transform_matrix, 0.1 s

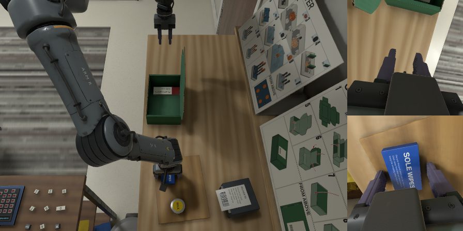R 310 -409 801, 0 0 -100, 100 2 0, 81. L 299 193 961, 0 -26 -97, -100 0 0, 36. Base. Camera 316 -733 1831, 2 51 -86, 100 -1 1
right matrix: -0.021 1.000 0.000 0.310 1.000 0.021 0.001 -0.409 0.001 0.000 -1.000 0.801; gripper: 0.081
left matrix: 0.004 -1.000 0.002 0.299 -0.966 -0.005 -0.258 0.193 0.258 -0.001 -0.966 0.961; gripper: 0.036
base: 0.000 0.000 0.000

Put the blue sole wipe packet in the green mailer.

right matrix: -0.020 1.000 0.000 0.310 1.000 0.020 0.001 -0.408 0.001 0.000 -1.000 0.802; gripper: 0.076
left matrix: 0.004 -1.000 0.002 0.299 -0.966 -0.005 -0.258 0.194 0.258 -0.001 -0.966 0.961
